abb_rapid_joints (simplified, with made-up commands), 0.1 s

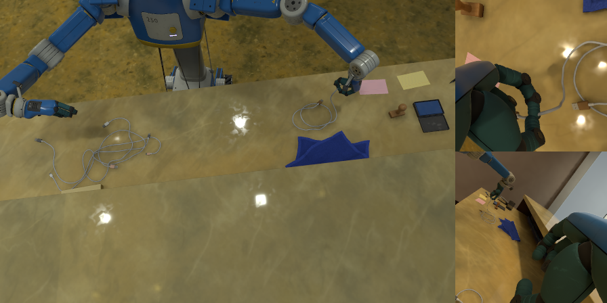R joints 66 50 -19 57 122 -101 -54, 609 -221 297, -14 45 -88, 7 89 45, 17, tips 17 24 107, 17 70 108, 6 43 74. L joints 57 98 -80 42 106 -92 33, 324 744 123, -34 -56 -75, -3 -79 61, 0, tips 17 -41 106, 23 -48 107, 7 -45 63. Torso joints 527. Base. Camera 1065 407 1226, -36 -7 -93, -9 100 -5
T_ROB_R: MoveAbsJ [65.6,50.2,-18.8,57.4,121.7,-101.2,-53.6], v10, fine, tool0;
T_ROB_R: g_MoveTo 17.2;
T_ROB_R: Set_thumb [17.0,24.4,106.5];
T_ROB_R: Set_index [16.9,69.9,107.5];
T_ROB_R: Set_middle [6.5,43.1,73.8];
T_ROB_L: MoveAbsJ [56.9,97.6,-80.3,42.3,105.7,-91.7,32.9], v10, fine, tool0;
T_ROB_L: g_MoveTo 0.0;
T_ROB_L: Set_thumb [17.1,-40.6,106.0];
T_ROB_L: Set_index [23.4,-48.2,106.5];
T_ROB_L: Set_middle [6.7,-45.0,62.7];
Set_torso [526.6];
Set_base [0.0,0.0,0.0];

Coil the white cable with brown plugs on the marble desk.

T_ROB_R: g_MoveTo 17.0;
T_ROB_R: Set_thumb [16.9,24.2,106.5];
T_ROB_R: Set_index [16.8,69.8,107.4];
T_ROB_R: Set_middle [6.5,43.2,73.8];
T_ROB_L: MoveAbsJ [54.7,98.5,-80.6,45.3,108.8,-93.7,42.1], v150, fine, tool0;
T_ROB_L: g_MoveTo 0.5;
T_ROB_L: Set_thumb [18.6,-47.3,102.8];
T_ROB_L: Set_index [21.3,-43.7,103.8];
T_ROB_L: Set_middle [6.7,-44.3,62.8];
